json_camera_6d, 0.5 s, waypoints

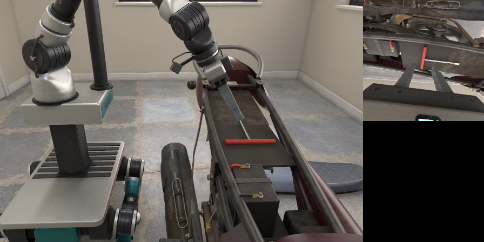R 151 -29 787, 48 76 44, -3 -48 88, 56. Camera 1145, 0 -90 -43
{"arm": {"position": [0.151, -0.029, 0.787], "rotation": [-0.876, 0.435, 0.208, -0.031, -0.482, 0.876], "gripper": 0.056}}

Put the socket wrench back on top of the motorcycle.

{"arm": {"position": [0.136, -0.068, 0.766], "rotation": [-0.878, 0.432, 0.205, -0.033, -0.482, 0.875], "gripper": 0.060}}
